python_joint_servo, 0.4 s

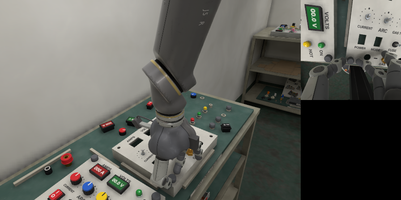R joints -66 49 -35 127 57 30 54, 399 204 77, 1 -6 -100, 11 -99 6, 27, tips 0 -26 176, 30 96 175, 0 25 178, -30 97 175. Torso joints 940. Base. Camera 179 510 501, 60 -65 -48, -75 -66 -5
arm.servo_j([-1.150, 0.850, -0.618, 2.223, 0.995, 0.519, 0.941])
arm.gripper.move(0.027)
arm.move_thumb(0.000, -0.026, 0.176)
arm.move_index(0.030, 0.096, 0.175)
arm.move_middle(0.000, 0.025, 0.178)
arm.move_ring(-0.030, 0.097, 0.175)
torso.move(0.940)
base.move(0.000, 0.000, 0.000)

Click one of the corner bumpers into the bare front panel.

arm.servo_j([-1.148, 0.804, -0.641, 2.241, 0.956, 0.548, 0.935])
arm.gripper.move(0.018)
arm.move_thumb(0.000, -0.021, 0.176)
arm.move_index(0.030, 0.124, 0.157)
arm.move_middle(0.000, 0.020, 0.178)
arm.move_ring(-0.030, 0.125, 0.157)
